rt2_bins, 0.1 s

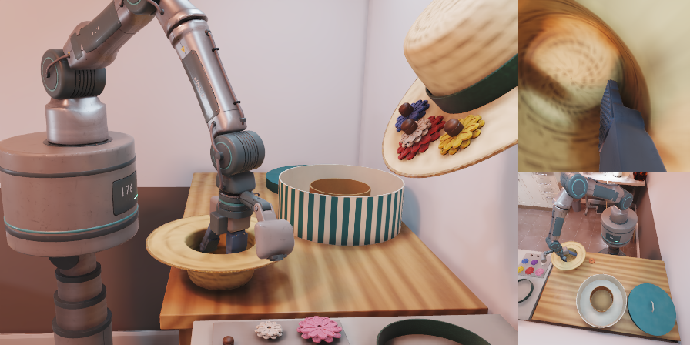R 522 -313 26, -5 5 -100, 70 -71 -7, 89. Base. Camera 734 -1193 467, -17 95 -25, 98 18 1

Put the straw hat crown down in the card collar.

0 129 128 145 128 128 128 1 128 128 128
